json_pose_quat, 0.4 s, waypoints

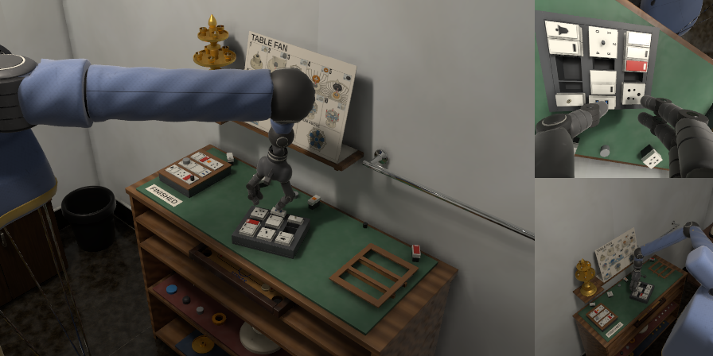R 770 -314 99, -3 17 -98, -32 93 17, 50, tips 0 -37 176, 15 36 178, -15 35 178. Base. Camera -386 -1336 1238, 62 55 -56, 66 -75 -1
{"arm": {"position": [0.770, -0.314, 0.099], "rotation": [0.000, -0.165, 0.982, 0.089], "gripper": 0.050, "thumb": [0.000, -0.037, 0.176], "index": [0.015, 0.036, 0.178], "middle": [-0.015, 0.035, 0.178]}, "base": [0.000, 0.000, 0.000]}

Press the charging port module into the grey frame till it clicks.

{"arm": {"position": [0.766, -0.314, 0.070], "rotation": [-0.016, -0.169, 0.982, 0.089], "gripper": 0.051}, "base": [0.000, 0.000, 0.001]}
